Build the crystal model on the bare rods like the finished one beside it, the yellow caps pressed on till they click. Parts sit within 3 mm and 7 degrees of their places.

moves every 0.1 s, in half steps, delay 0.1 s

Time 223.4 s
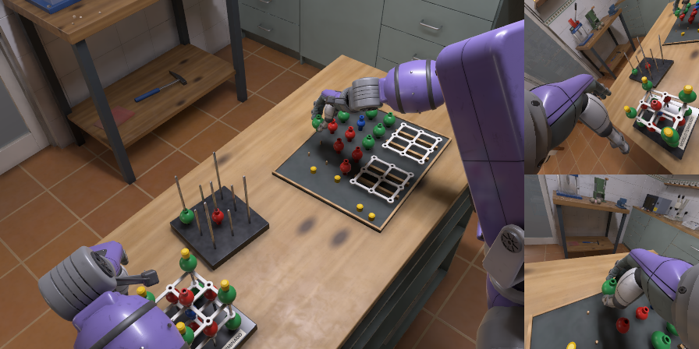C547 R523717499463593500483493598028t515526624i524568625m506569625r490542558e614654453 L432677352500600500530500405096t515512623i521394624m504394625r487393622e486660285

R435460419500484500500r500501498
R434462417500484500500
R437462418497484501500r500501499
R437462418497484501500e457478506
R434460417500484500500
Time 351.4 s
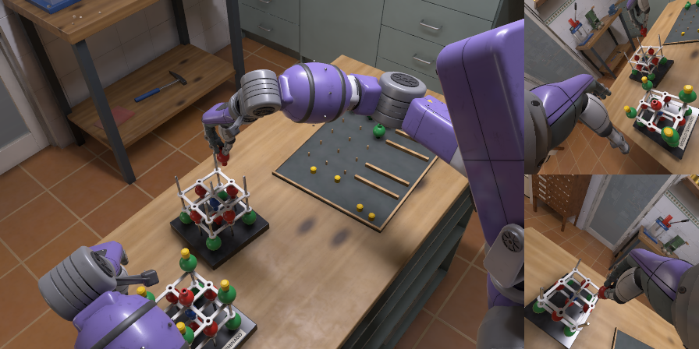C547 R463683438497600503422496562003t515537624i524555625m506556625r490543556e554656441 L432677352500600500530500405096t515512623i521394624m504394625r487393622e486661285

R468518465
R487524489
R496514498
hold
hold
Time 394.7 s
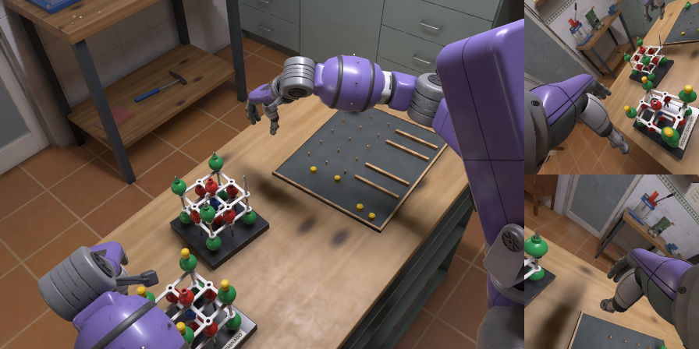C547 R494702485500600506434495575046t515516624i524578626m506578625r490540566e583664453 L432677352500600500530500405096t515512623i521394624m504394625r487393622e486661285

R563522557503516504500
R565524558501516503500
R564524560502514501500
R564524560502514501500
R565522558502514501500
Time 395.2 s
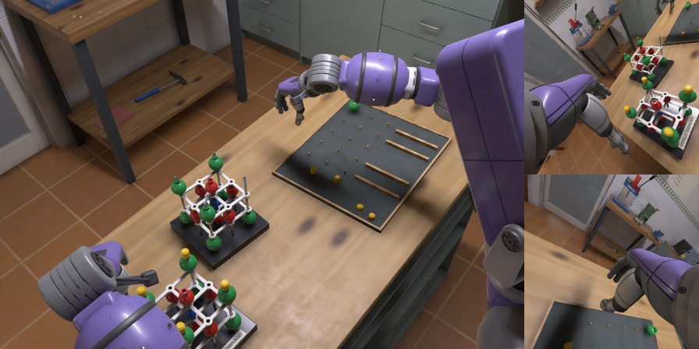C547 R509708499499600508443493582046t515516624i524578626m506578625r490540566e597663454 L432677352500600500530500405096t515512623i521394624m504394625r487393622e486661285

R565522558501514503500
R564522560503516504500
R566524561504516502500
R565524558502514501500
R563524557501514503500
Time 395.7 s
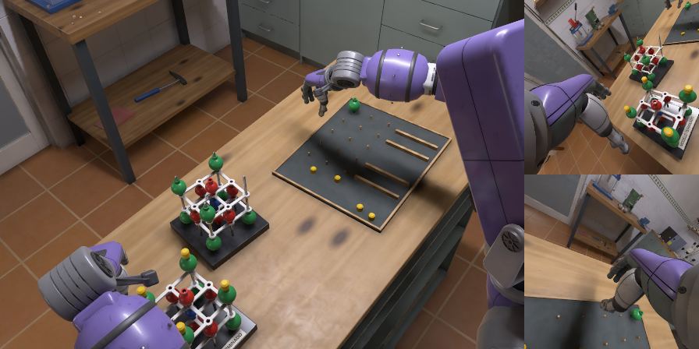C547 R527714515498600509455491589046t515516624i524578626m506578625r490540566e606662454 L432677352500600500530500405096t515512623i521394624m504394625r487393622e486661285

R566522561503516504500
R564524560504516502500
R566524561502514501500
R563522557501514503500
R565522558503514504500
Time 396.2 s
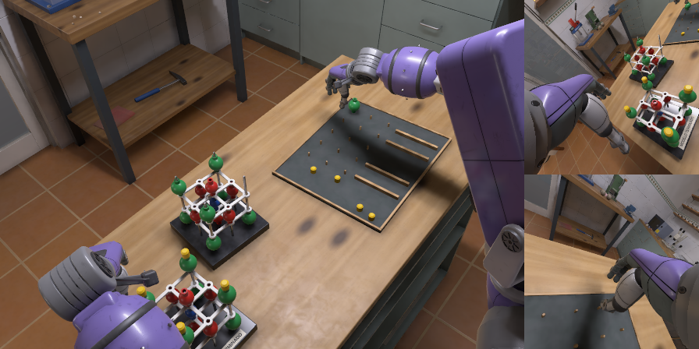C547 R544720531497599511468488594046t515516624i524578626m506578625r490540566e609662453 L432677352500600500530500405096t515512623i521394624m504394625r487393622e486661285

R560522556504514502500
R546518542502512501500
R532512531502508501500
R518506518
R506502505500502500500
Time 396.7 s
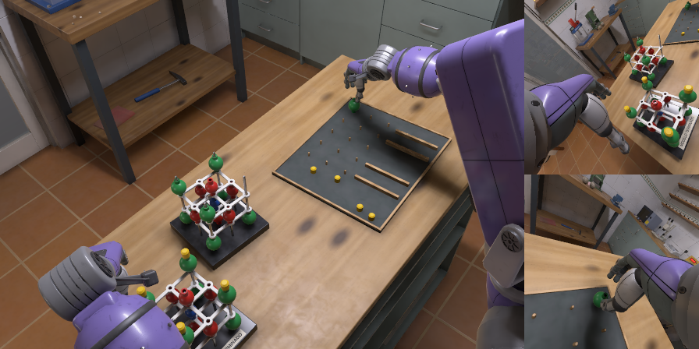C547 R555724542496599513476486596046t515516624i524578626m506578625r490540566e608664453 L432677352500600500530500405096t515512623i521394624m504394625r487393622e486661285

hold
hold
R499514497
R502528496501500498500e496502500
R501544498
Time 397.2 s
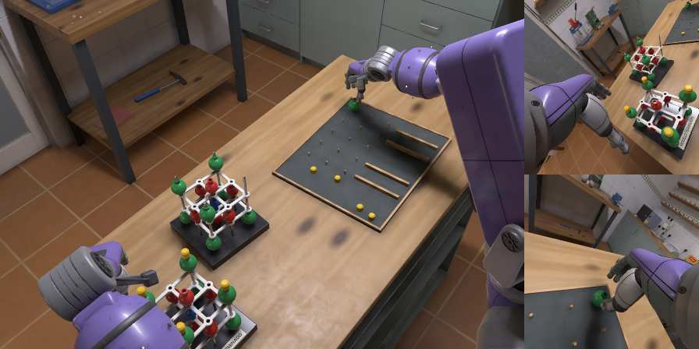C547 R556727541497599513477486596046t515516624i524578626m506578625r490540566e607664453 L432677352500600500530500405096t515512623i521394624m504394625r487393622e486661285

R500548500
R501546498
R501532498
R502516501
hold
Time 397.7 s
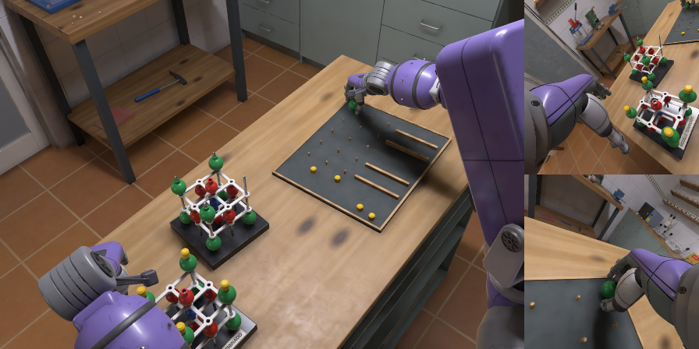C547 R556737541497599513477486596046t515516624i524578626m506578625r490540566e604668453 L432677352500600500530500405096t515512623i521394624m504394625r487393622e486661285

R500500500
hold
Rt500503500i500496500m500497500
Rt500505500i500493500m500495500
Rt500505500m500495500
Rt500505500i500493500m500495500
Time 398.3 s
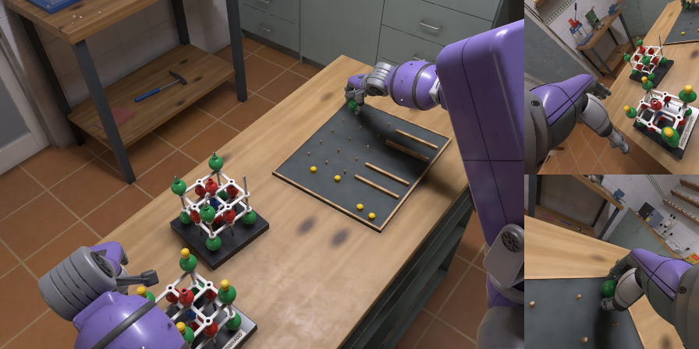C547 R556737541497599513477486596037t515520624i524572626m506573625r490540566e604668453 L432677352500600500530500405096t515512623i521394624m504394625r487393622e486661285

Rt500504500i500493500m500495500
Rt500504500i500493500m500495500
Rt500505500i500497499m500495500
Rt500502500i499496499m500499500
Rt501507498i499494498m500497498r500500499
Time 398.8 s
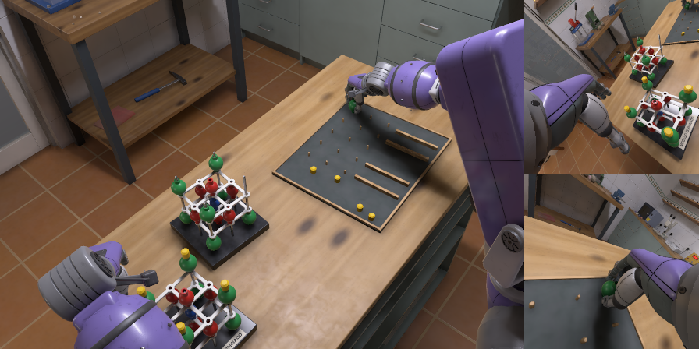C547 R556736541497599513477486596029t515523625i524567626m506569626r490540566e604668453 L432677352500600500530500405096t515512623i521394624m504394625r487393622e486661285

Rt501511497i499492498m500495498r500500497
R500498500t501512497i499492498m500495498
R500484500r500500497
R500464500r500500497
R497440496
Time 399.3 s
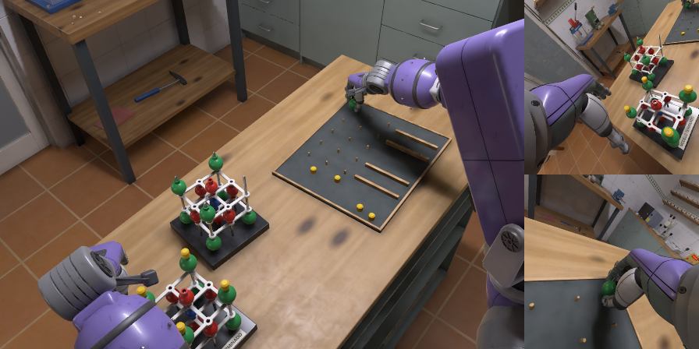C547 R556733541497599513477486596028t514524624i524566626m507568625r490540562e605667453 L432677352500600500530500405096t515512623i521394624m504394625r487393622e486661285

R493420488500498500500r500500497
R475422465500494500500
R458440440500490500500t502511498r500501497
R446458425500488500500
R442468418500488500500
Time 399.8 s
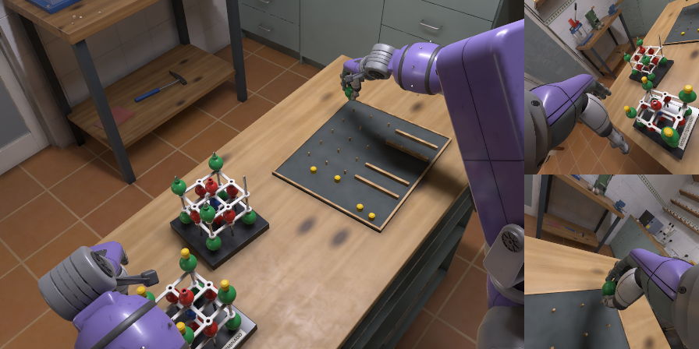C547 R548716530497599514471486595028t515524624i524566626m507568625r490541557e614658453 L432677352500600500530500405096t515512623i521394624m504394625r487393622e486661285

R440474417499486502500r500501499
R439474415499486502500
R440474417497486501500
R440474417498486499500r500501499
R439474415498486499500
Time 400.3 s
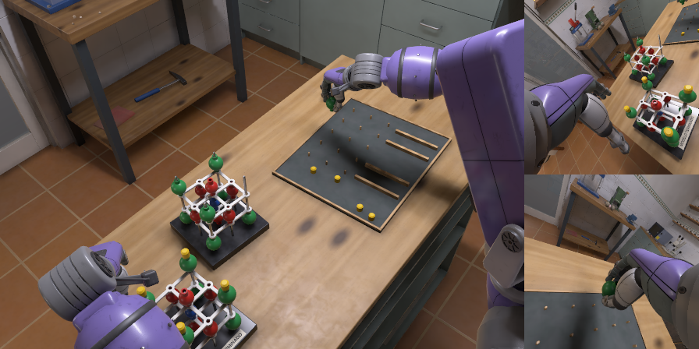C547 R530708505495599513459486590028t515524624i524566626m507568625r490543556e615656453 L432677352500600500530500405096t515512623i521394624m504394625r487393622e486661285

R439474415500488500500
R440474417499488502500
R438474417499486502500e469508505
R440474417498486499500
R440472417498486499500
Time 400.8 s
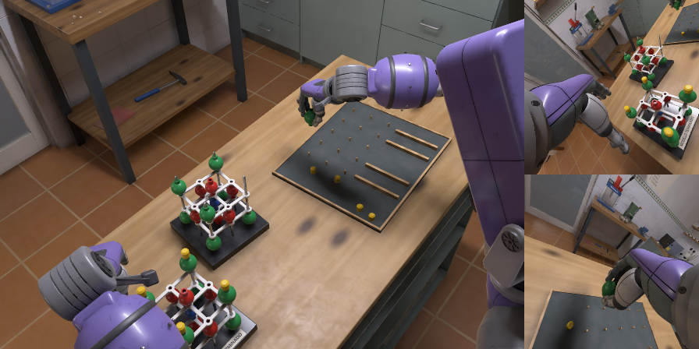C547 R516702485493599512449486585028t515524624i524566626m507568625r490543556e608659454 L432677352500600500530500405096t515512623i521394624m504394625r487393622e486661285

R439474415498486499500
R440474417500488500500
R440474417500488500500
R442474418500486500500
R439472415500486500500e430508493
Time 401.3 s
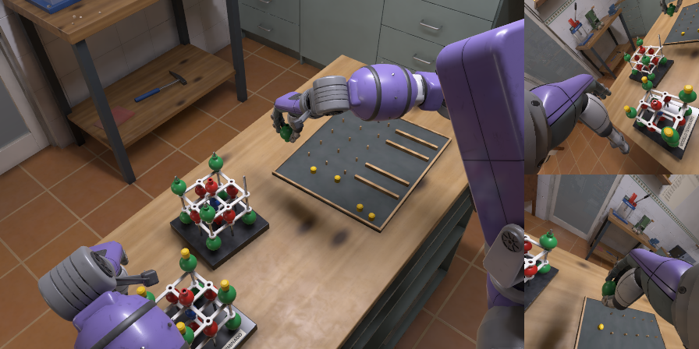C547 R499695463491599511439486578028t515524624i524566626m507568625r490543556e592664454 L432677352500600500530500405096t515512623i521394624m504394625r487393622e486661285

R440474417500486500500e427504489
R439474415500486500500e423504485
R442476418498488499500
R445476422497488501500
R450478429499488502500
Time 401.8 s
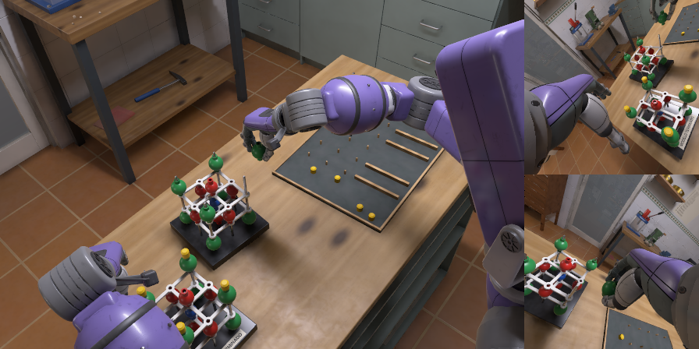C547 R483688441490599509430486570028t515524624i524566626m507568625r490543556e572665449 L432677352500600500530500405096t515512623i521394624m504394625r487393622e486661285

R463490449500492500500
R476500466500494500500
R489504486
hold
hold
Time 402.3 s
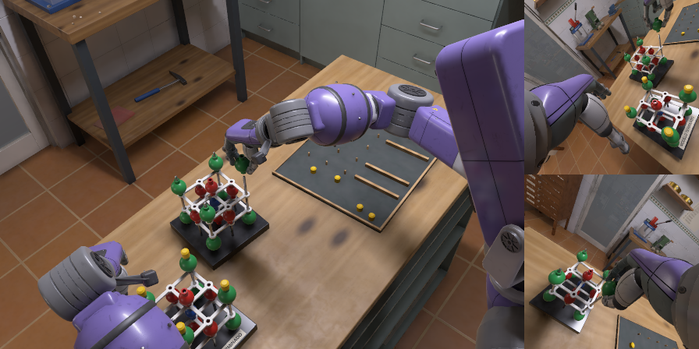C547 R478687433490599509427486567028t515524624i524566626m507568625r490543556e565666446 L432677352500600500530500405096t515512623i521394624m504394625r487393622e486661285

hold
R501508498501500498500
R499514497
R499520497501500498500
R500522500
R500528500
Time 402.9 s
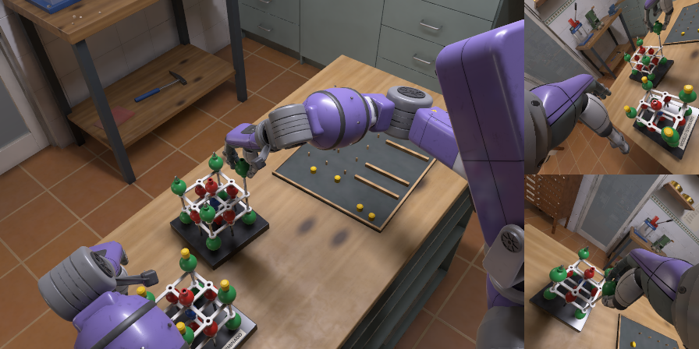C547 R478691432491599510427487567028t515524624i524566626m507568625r490543556e565667446 L432677352500600500530500405096t515512623i521394624m504394625r487393622e486661285

R500534500
R500548500e509514500
R500558500e511516501
R501552498
R501538498
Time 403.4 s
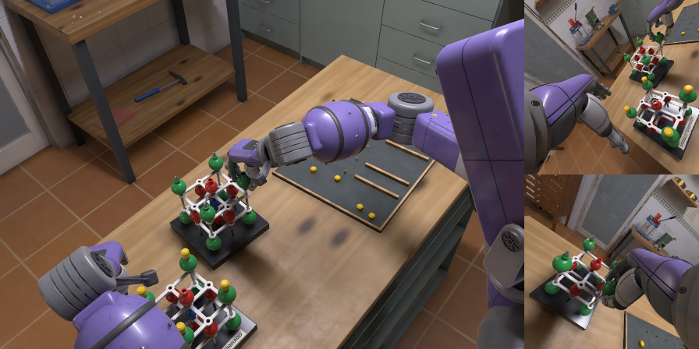C547 R478703433491599510427487567028t515524624i524566626m507568625r490543556e567672446 L432677352500600500530500405096t515512623i521394624m504394625r487393622e486661285

R501518498
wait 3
Rt501506499i499496499m500497499
Rt501500500i500499500m500499500
Rt500499500i500501500m500501500
Rt500498500i500501500m500502500
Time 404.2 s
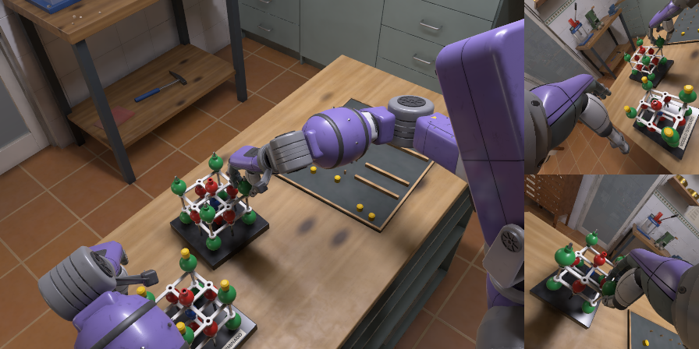C547 R478705433491599510427487567030t514523624i524567626m507570626r490543556e567673446 L432677352500600500530500405096t515512623i521394624m504394625r487393622e486661285

Rt500498500i500502500m500502500
Rt500497500i500503500m500502500
Rt500494500i500509500m500506500r500498504
Rt501496500i500507499m500504500r500499505
Rr500499505
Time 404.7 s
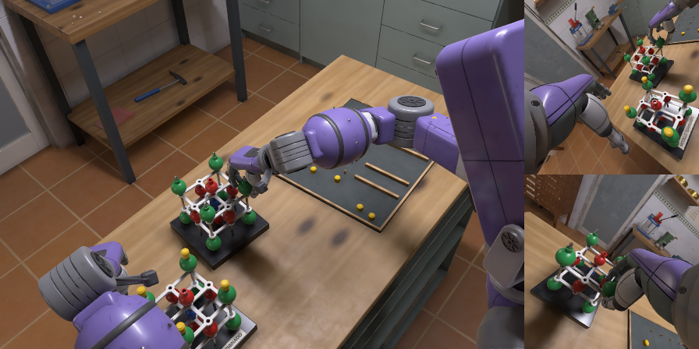C547 R478705432491599510427487567040t514519624i524574626m507575626r490542558e567673446 L432677352500600500530500405096t515512623i521394624m504394625r487393622e486661285

Rr500499506
hold
Rr500499504
hold
hold
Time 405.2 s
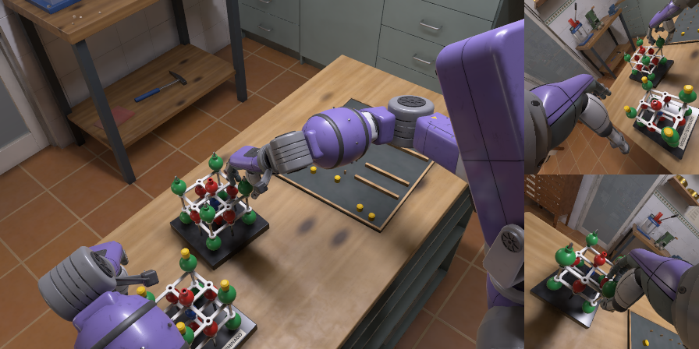C547 R478705432491599510427487567043t515517624i524576625m507576626r490540566e567673446 L432677352500600500530500405096t515512623i521394624m504394625r487393622e486661285

R500484500t500505500i499495500m500494500
R501464503
R507440508t500505500m500494500
R517434519499498497500t500504500i500496500
R536470540499494497500t499500500i500501500
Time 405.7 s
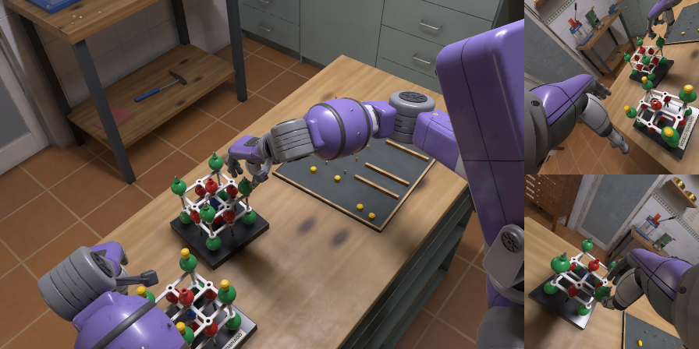C547 R479695434491599509427487567032t515523624i523571625m507569626r490540566e568669447 L432677352500600500530500405096t515512623i521394624m504394625r487393622e486661285

R555516560497492496500t500507499i500497500m500496499r500500499
R565544572496492498500t500502500i500498500m500499500r499500500e599492530
R563548571496492498500t501506499i500497500m500497499r500500499
R565552572497492496500t500499500m500502500r500500501
R564552569497492496500
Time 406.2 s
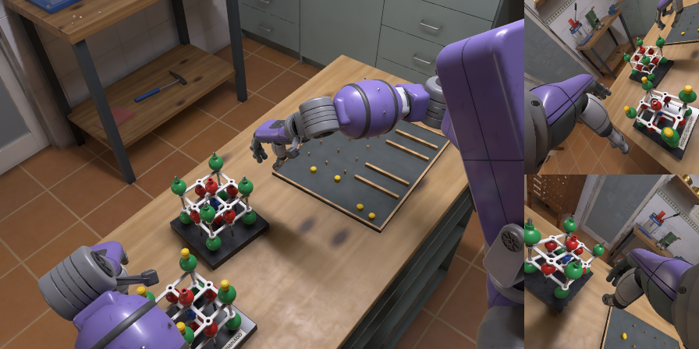C547 R495704452493600506421491561024t515528624i523568625m507566625r490540566e591666453 L432677352500600500530500405096t515512623i521394624m504394625r487393622e486661285

R562552568497492496500
R562552568497492496500
R562552568496492498500
R562552568496492498500
R558550564497492496500
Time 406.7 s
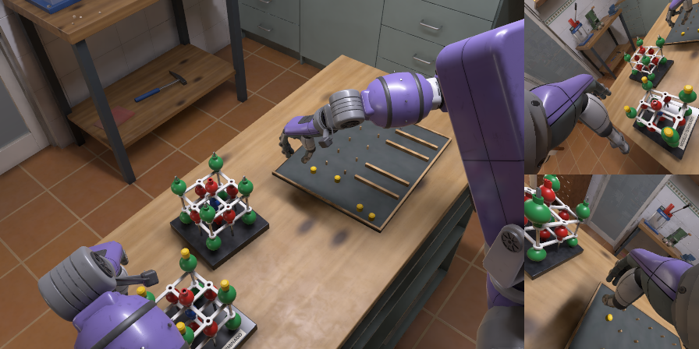C547 R512718469495600503417494555027t515526624i523568625m507568625r490540566e610661453 L432677352500600500530500405096t515512623i521394624m504394625r487393622e486661285

R553548559499494497500
R535542537498496499500
R518536518
R506522505
hold
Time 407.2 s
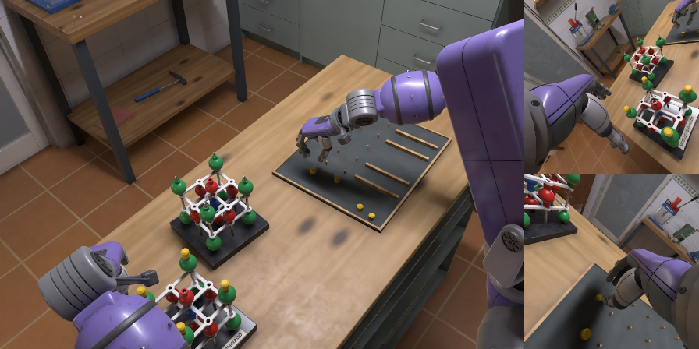C547 R520728478496600502415496552027t515526624i523568625m507568625r490540566e614659453 L432677352500600500530500405096t515512623i521394624m504394625r487393622e486661285

hold
hold
R500512500
R502528501502498501500
R503544499
R501552498
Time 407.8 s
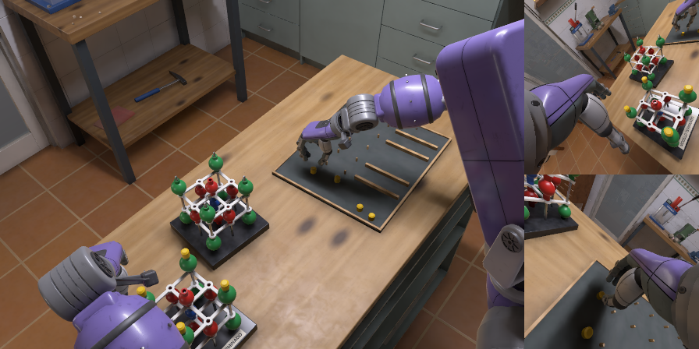C547 R521733478496600503415495552027t515526624i523568625m507568625r490540566e613661453 L432677352500600500530500405096t515512623i521394624m504394625r487393622e486661285

R501546498
R500534500
R500518500
hold
hold
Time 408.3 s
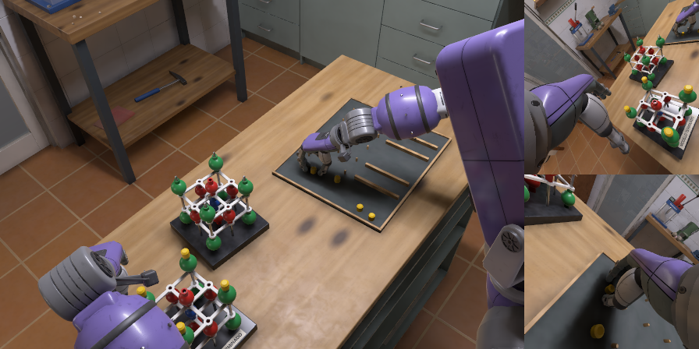C547 R521740478496600502415495552027t516526624i523568625m507568625r490540566e612664453 L432677352500600500530500405096t515512623i521394624m504394625r487393622e486661285

hold
Rt500503500i500496500m500495500
hold
Rt499504500i500496500m500495500
Rt499503500i500496500m500495500
Rt500503500i500496500m500495500
Rt500503500i500496500m500495500
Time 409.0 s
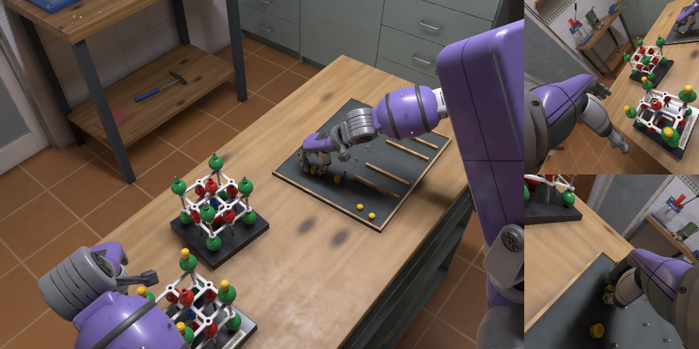C547 R521740478496600503415495552015t515530624i523561625m507560625r490540566e612664453 L432677352500600500530500405096t515512623i521394624m504394625r487393622e486661285

Rt500504500i500496500m500495500
Ri500495500m500495500
Rt500499500i500495500m499500500
Ri500495500
Rt500505499i500499500m500497499r500500499
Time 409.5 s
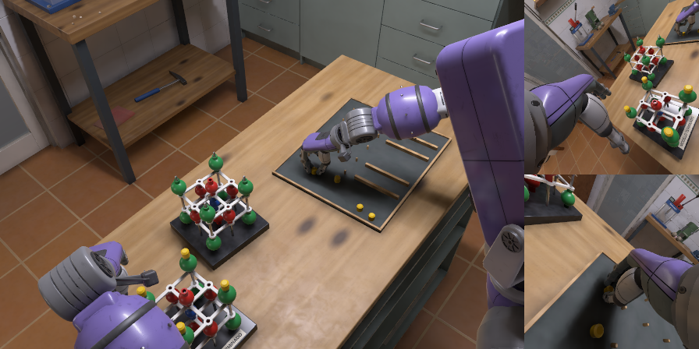C547 R521740478496600503415495552011t515530624i524555626m506557626r490540566e612664453 L432677352500600500530500405096t515512623i521394624m504394625r487393622e486661285

Rt501511498i499499499m500494498r500500497
Rt501509498m500495499
Rt500507499m500496499r500500497
R500492500t500507498i500497498m500496498r500500497
R500476500t500508498i500496499m500495498r500500497
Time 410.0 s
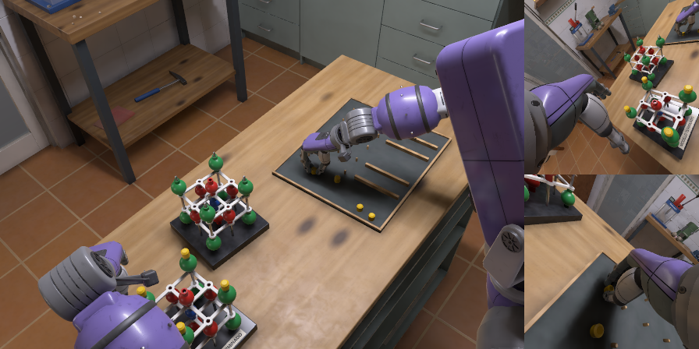C547 R521740478496600502415495552008t516533625i524557625m506556626r490540562e612664453 L432677352500600500530500405096t515512623i521394624m504394625r487393622e486661285

R498452499r500500497
R495428497i499496499r500501497
R482418491m499495497
R460418478500498500500t500509497r500501498
R438426468r500501498e462508506
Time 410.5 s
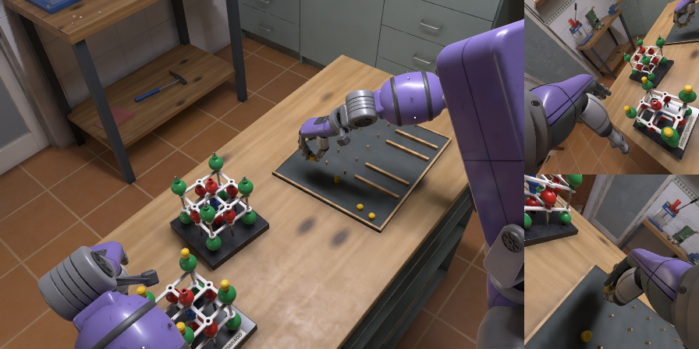C547 R517722476496600503414495551008t516533624i524556625m506555625r490541558e613660453 L432677352500600500530500405096t515512623i521394624m504394625r487393622e486661285

R426438460499496497500e444516506
R420446459501494498500i499496498r500501498
R417448455500494500500m500495498r500501499
R417448455
R419448456500496500500
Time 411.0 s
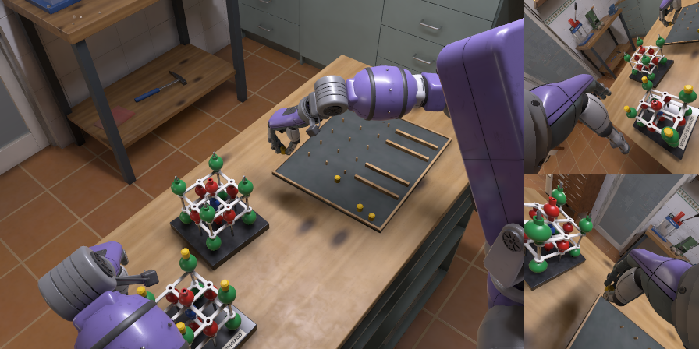C547 R496707465496600502412496548007t516533624i524556625m506556625r490543556e595665454 L432677352500600500530500405096t515512623i521394624m504394625r487393622e486661285

R419448456500496500500
R419448456500496500500
R417448455502496501500
R417454455502496501500e412486475
R412460453499494502500e411482468
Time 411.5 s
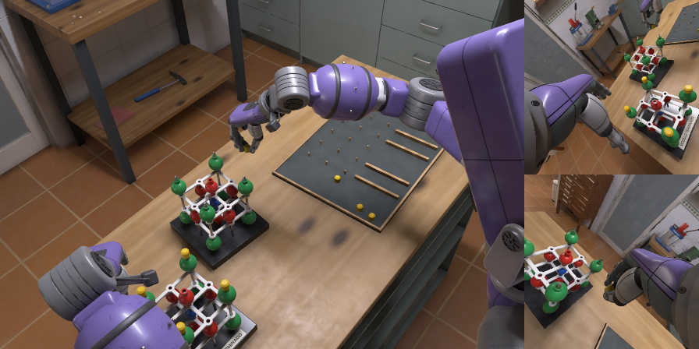C547 R474694453496600502411496544007t516533624i524556625m506556625r490543556e571664449 L432677352500600500530500405096t515512623i521394624m504394625r487393622e486661285

R414470454
R410480452500496500500t499510497m500494497
R410492452502494501500i499495498
R409496449
R414500454502496501500t500510497
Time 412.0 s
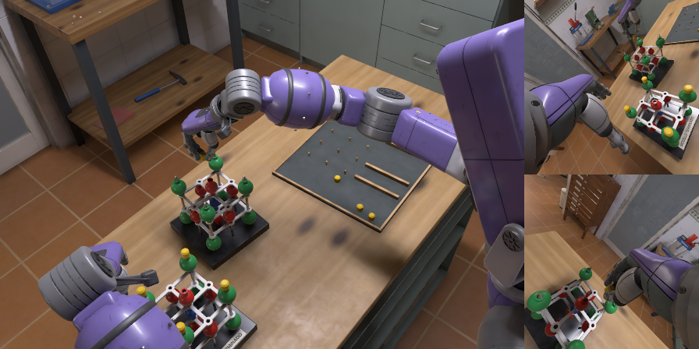C547 R450689441496600502409496540007t515533624i524556625m506556625r490543556e547661435 L432677352500600500530500405096t515512623i521394624m504394625r487393622e486660285

R430504461i499496499
R456512476501498503500
R477514489
hold
hold
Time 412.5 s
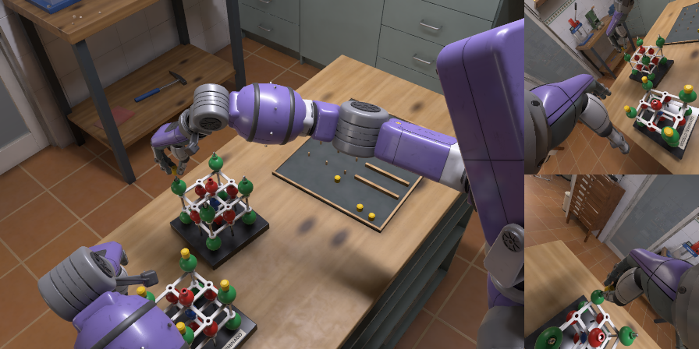C547 R439691435496600502408495539007t515533624i524556625m506556625r490543556e538659426 L432677352500600500530500405096t515512623i521394624m504394625r487393622e486660285

hold
R500506500497500501500
R499508502496500503500
R498510504496500505500
R499510502496500505500
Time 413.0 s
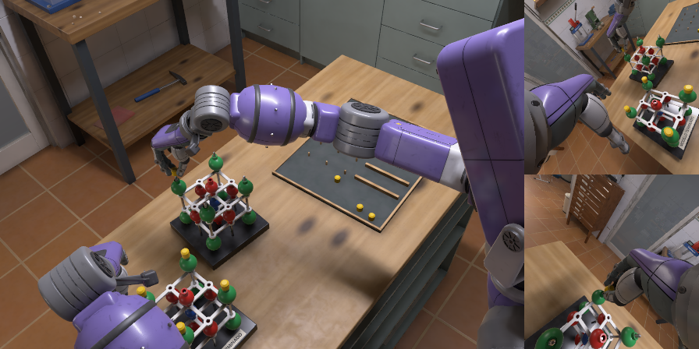C547 R439692435494600500408494539007t515533624i524556625m506556625r490543556e538660426 L432677352500600500530500405096t515512623i521394624m504394625r487393622e486660285

R499512502
R500514500
R500518500
R500518500
hold
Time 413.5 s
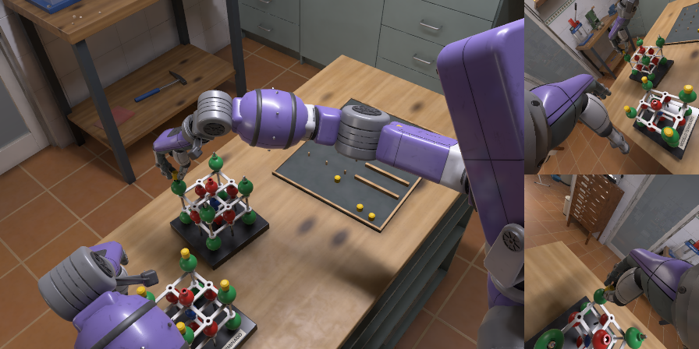C547 R439696435493600499408494539007t515534624i524556625m506556625r490543556e539663427 L432677352500600500530500405096t515512623i521394624m504394625r487393622e486660285

hold
hold
Rt501507498i499496499m500495498
Rt500502499i500499499m500498499
Rt500499500i500501500m500501500
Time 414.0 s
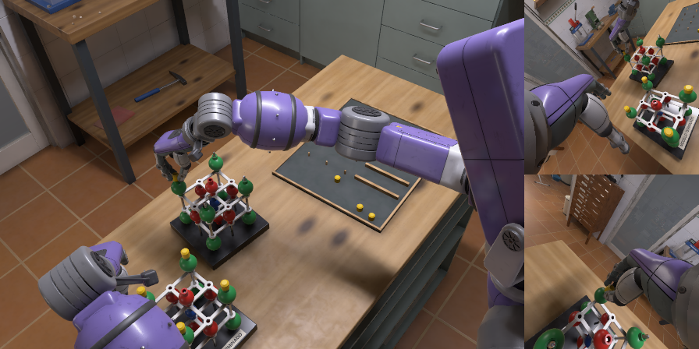C547 R439696435493600499408494539008t515533624i524556625m506557626r490543556e539663427 L432677352500600500530500405096t515512623i521394624m504394625r487393622e486660285

Rt500499500i500501500m500501500
Rt500498500i500502500m500502500
Rt500498500i500503500m500502500
Rt500495500i500508500m500507499r500499502
Rt500493500i500509500m500511499r500499505
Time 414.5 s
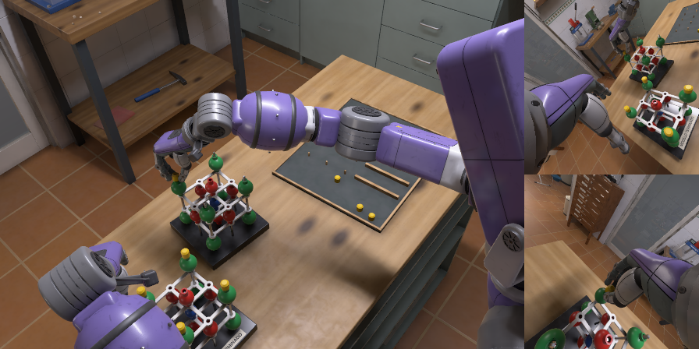C547 R439696435493600499408494539016t515530624i524561625m506561625r490543556e539663427 L432677352500600500530500405096t515512623i521394624m504394625r487393622e486660285

Rt500495500i500507500m500509499r500499505
Rm500504500r500499506
R498500499r500499505
R493496488494500499500r500499504
R487492476487498498500
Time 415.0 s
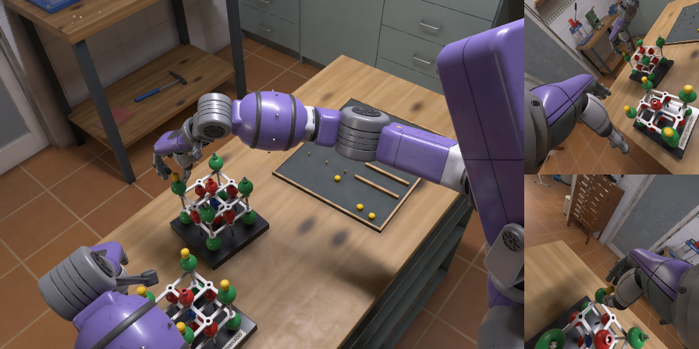C547 R438696434493600497408495539028t515525624i524568625m506569625r490541565e538663426 L432677352500600500530500405096t515512623i521394624m504394625r487393622e486660285

R486490469482498500500m500499500
R489492468479500503500
R505502471479500506500e511510514
R520512477482500505500
R525518485488500503500
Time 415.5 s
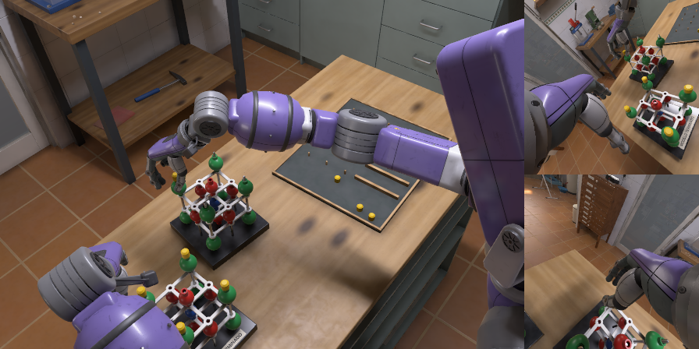C547 R438696425491598480408499539028t515525624i524568625m506568625r490540566e539664427 L432677352500600500530500405096t515512623i521394624m504394625r487393622e486661285

R520516490
R511514496
R504516500
R500518500
R500524500
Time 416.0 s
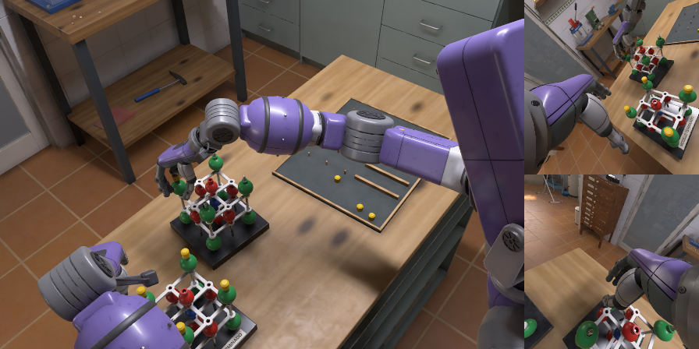C547 R441700424490597478408499539028t515525624i524568625m506568625r490540566e542668429 L432677352500600500530500405096t515512623i521394624m504394625r487393622e486661285

R500526500
R500534500r500500501
R500534500
hold
hold
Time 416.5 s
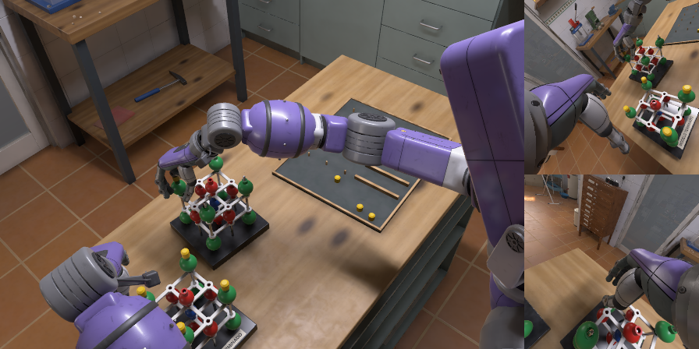C547 R441701424488597480408496539028t515525624i524568625m506568625r490540565e542669429 L432677352500600500530500405096t515512623i521394624m504394625r487393622e486661285

hold
R502512501r500501502
R502492501
R500486500
R498482499
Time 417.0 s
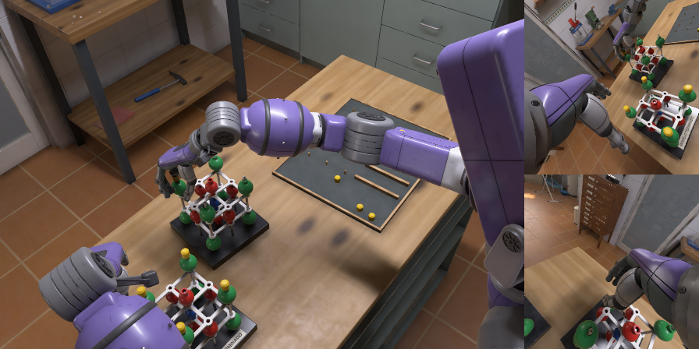C547 R441699424490597479408499539028t515525624i524568625m506568625r490541567e542668429 L431677352500600500530500405096t515512623i521394624m504394625r487393622e486661285

R494482499r500500499
R487482505500500500500
R476484513508500497500
R474486521515500496500
R487494527521500494500
